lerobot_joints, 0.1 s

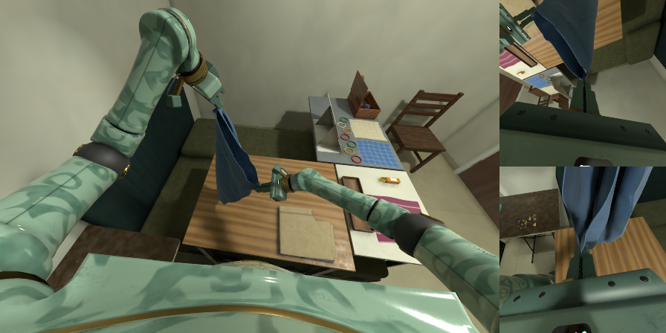R joints 40 24 -73 72 109 -40 -65, 437 0 1158, 12 78 -61, 99 -6 12, 3. L joints 58 22 -34 102 99 -136 -124, 529 145 1486, 43 -19 -88, 63 77 14, 2. Torso joints 737. Base. Camera 86 7 1767, 61 6 -79, 9 -100 0
{"right_j1.pos": 39.8, "right_j2.pos": 24.4, "right_j3.pos": -72.8, "right_j4.pos": 72.0, "right_j5.pos": 108.9, "right_j6.pos": -40.1, "right_j7.pos": -65.3, "right_grip.pos": 3, "left_j1.pos": 58.3, "left_j2.pos": 22.4, "left_j3.pos": -34.0, "left_j4.pos": 101.7, "left_j5.pos": 98.5, "left_j6.pos": -136.2, "left_j7.pos": -124.4, "left_grip.pos": 2, "t1.pos": 737.0, "forward.pos": 0.0, "left.pos": 0.0, "turn_left.pos": 0.0}

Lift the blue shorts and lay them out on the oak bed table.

{"right_j1.pos": 42.3, "right_j2.pos": 27.1, "right_j3.pos": -75.9, "right_j4.pos": 76.6, "right_j5.pos": 102.0, "right_j6.pos": -37.7, "right_j7.pos": -57.8, "right_grip.pos": 0, "left_j1.pos": 56.8, "left_j2.pos": 24.0, "left_j3.pos": -32.8, "left_j4.pos": 102.4, "left_j5.pos": 96.7, "left_j6.pos": -134.0, "left_j7.pos": -119.6, "left_grip.pos": 1, "t1.pos": 737.1, "forward.pos": 0.0, "left.pos": -0.1, "turn_left.pos": 0.0}
